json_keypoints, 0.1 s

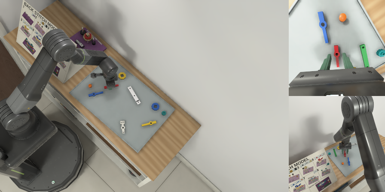R 557 -136 888, 0 0 -100, 55 83 0, 36. Base. Camera 96 -619 2376, 35 18 -92, 67 -73 11
{"arm": {"points": [556.9, -136.1, 1007.9, 541.6, -159.3, 887.8, 572.7, -112.5, 888.0]}, "base": [0.0, 0.0, 0.000]}

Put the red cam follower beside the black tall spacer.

{"arm": {"points": [557.0, -134.4, 995.1, 541.4, -157.4, 875.1, 572.8, -111.0, 875.2]}, "base": [0.2, 0.0, 0.000]}
